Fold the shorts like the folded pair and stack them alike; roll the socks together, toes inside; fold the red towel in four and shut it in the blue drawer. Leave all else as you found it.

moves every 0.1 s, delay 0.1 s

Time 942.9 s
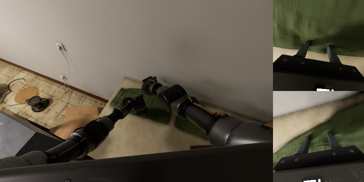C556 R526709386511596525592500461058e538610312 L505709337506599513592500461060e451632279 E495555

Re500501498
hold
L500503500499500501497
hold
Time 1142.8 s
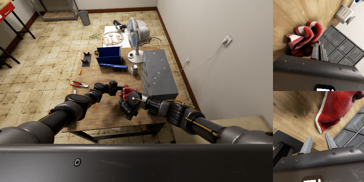C559 R493703323512596526550471582044e548627290 L473700379577550540522421557004e429622300 E500558

R503491480507506504500
R503491480507506504500
R504491479507506504500
R504491478508506504500
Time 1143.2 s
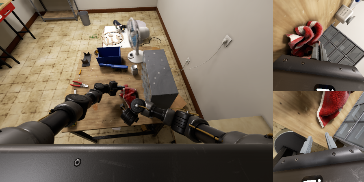C559 R494700315510593535558466574044e554633283 L473700379577550540522421556004e429622300 E500558

R505491478508507504500
R505491478507507504500 L500500500
R505491479506507506500
R506492480505507508500
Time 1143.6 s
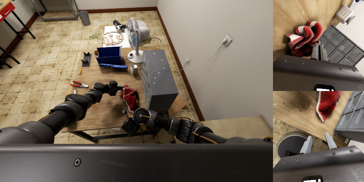C559 R496696306508590544567463564044e559638274 L473700379577550540522421556004e429622300 E500558

R508492481503506509500
R510492481502506509503
R512493483501507509500
R513493484501507509500
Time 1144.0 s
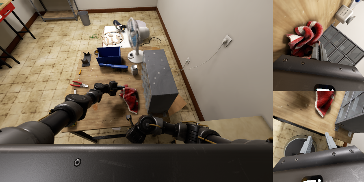C559 R499692297501588548577468556047e567640271 L473700379577550540522421556004e429622300 E500558

R514493486502506509500
R515493487502506509500
R516495489501506508500
R516495489501505507503
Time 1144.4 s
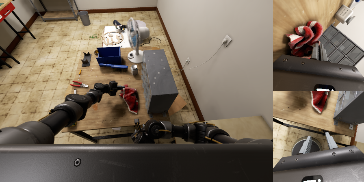C559 R505689291494586551585478547047e577638272 L473700379577550540522421556004e429622300 E500558

R515495490501505507500
R515495490501505507500
R515495491501505507500
R516496492501505506500e510491511
